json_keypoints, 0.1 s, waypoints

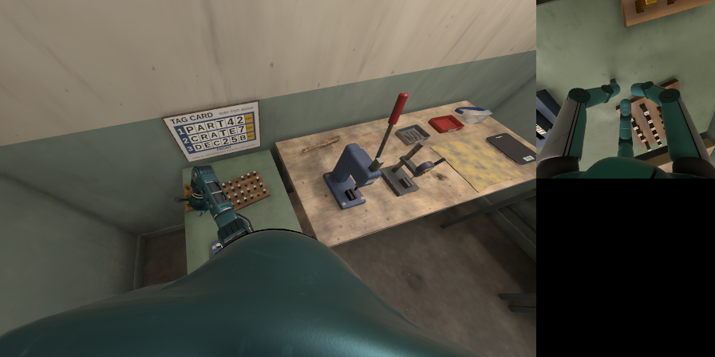R 406 327 83, 19 7 -98, 93 -35 15, 20, tips 0 -18 152, 16 9 152, -16 9 152. Base. Camera 99 9 858, 53 7 -84, 12 -99 0
{"arm": {"points": [384.1, 318.9, 200.9, 387.9, 334.2, 80.3, 424.8, 320.4, 86.3], "thumb": [0.0, -18.4, 152.2], "index": [15.6, 9.0, 152.1], "middle": [-15.8, 9.1, 152.4]}, "base": [0.0, 0.0, 0.000]}

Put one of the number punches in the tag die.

{"arm": {"points": [384.6, 314.9, 198.2, 383.6, 329.5, 77.5, 419.3, 313.3, 81.6], "index": [15.3, 8.7, 152.1], "middle": [-14.5, 8.2, 152.4]}}
